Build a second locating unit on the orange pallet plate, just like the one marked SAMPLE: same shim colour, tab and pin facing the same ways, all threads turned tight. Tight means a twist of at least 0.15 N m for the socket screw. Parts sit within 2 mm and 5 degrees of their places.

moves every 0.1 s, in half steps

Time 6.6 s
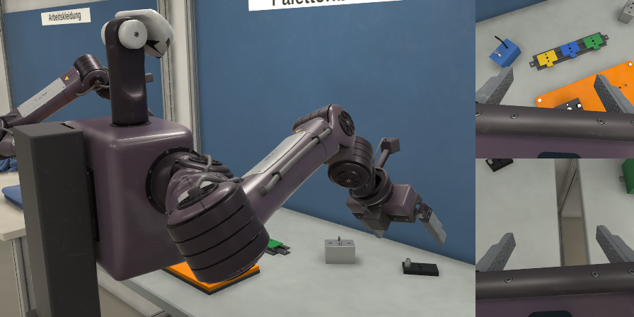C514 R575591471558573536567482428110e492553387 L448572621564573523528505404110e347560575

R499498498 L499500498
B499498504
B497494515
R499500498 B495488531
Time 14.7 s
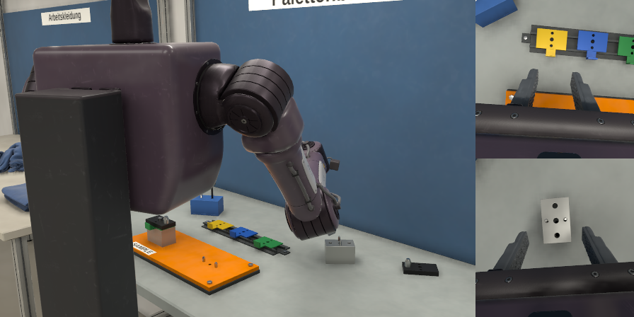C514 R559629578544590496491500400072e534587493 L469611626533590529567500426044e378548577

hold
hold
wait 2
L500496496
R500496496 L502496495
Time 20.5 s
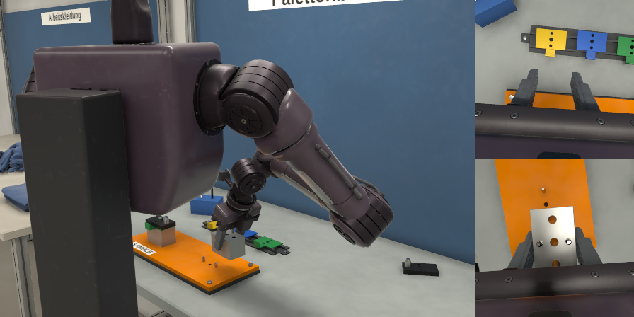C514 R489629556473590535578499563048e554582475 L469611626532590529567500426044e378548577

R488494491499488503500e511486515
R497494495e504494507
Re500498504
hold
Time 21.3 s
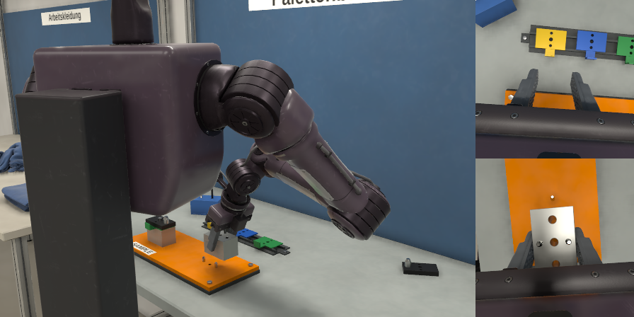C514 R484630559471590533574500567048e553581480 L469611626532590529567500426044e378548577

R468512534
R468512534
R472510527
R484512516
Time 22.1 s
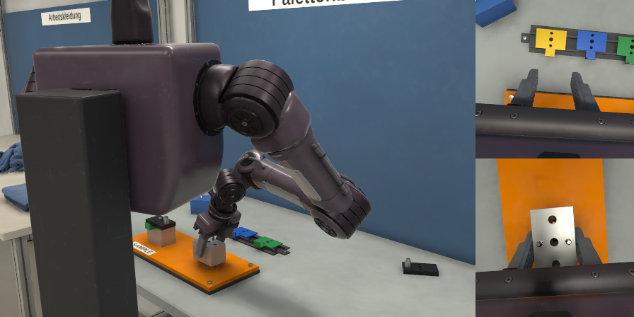C514 R477638567471590533575500567048e546583487 L469611626532590529567500426044e378548577

R501512497
R502510499
R502508499
hold
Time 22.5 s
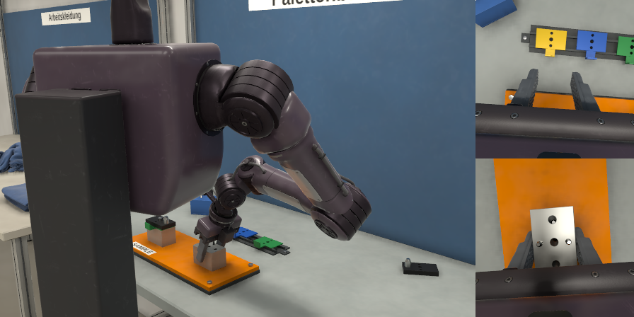C514 R477641567471590533574500567048e547583486 L469611626533590529567500426044e378548577

hold
R500500500500500500512
hold
hold
hold
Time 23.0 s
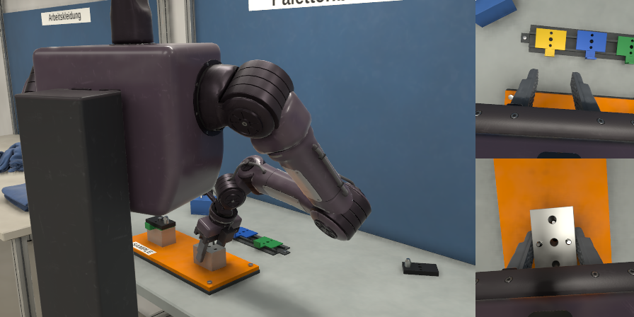C514 R477641567471590533574500567056e546583486 L469611626532590529567500426044e378548577

R501500497 L499498498
hold
hold
hold
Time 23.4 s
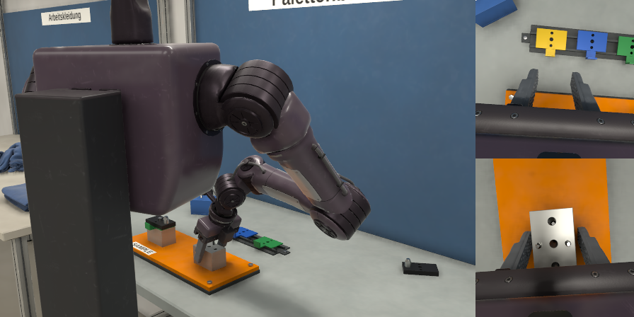C514 R477641567471590533574500567060e546583486 L469611626533590529567500426044e378548577

hold
hold
R501496497
R505484493
R511470487
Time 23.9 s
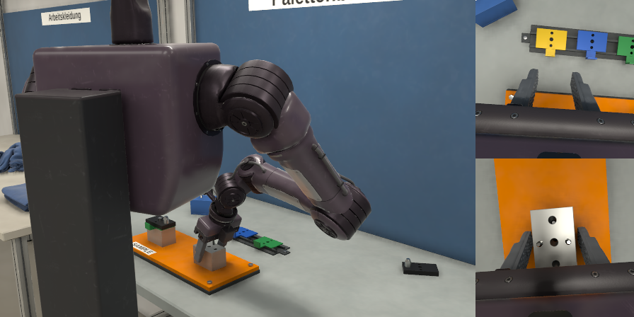C514 R478640567471590532574500567060e547583486 L469611626533590529567500426044e378548577

R514454481
R516444480
R517448481
R513458482
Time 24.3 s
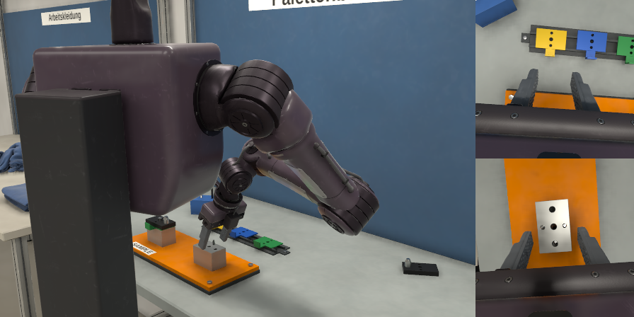C514 R481629563471590533574500567060e550581486 L469611626533590529567500426044e378548577

R508474489
hold
hold
hold
hold
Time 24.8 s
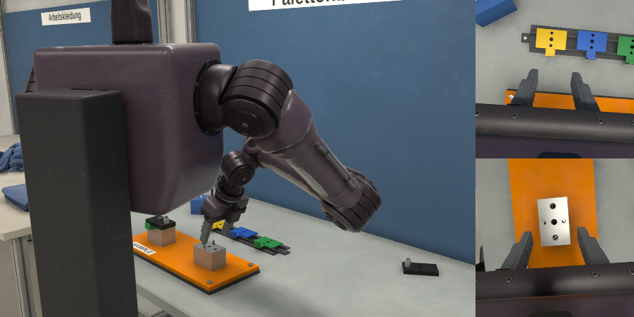C514 R482626562471590532574500567060e551580486 L469611626533590529567500426044e378548577

hold
hold
R498500497
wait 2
R501498497
hold
R513494502502506499510e513488502 L509502491
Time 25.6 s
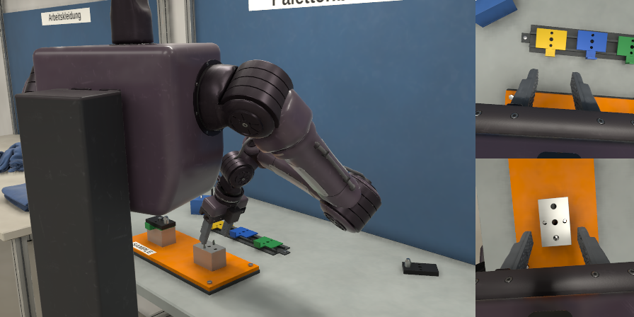C514 R482626562471590533575500566060e551580486 L469611626533590529567500426044e378548577

R534488508502518499500e529474502 L522512478
R563484515500532500500e533472493 L539522462
R588488522501546502500e530480481 L553530452
R602494523501554502500e526488472 L563536444
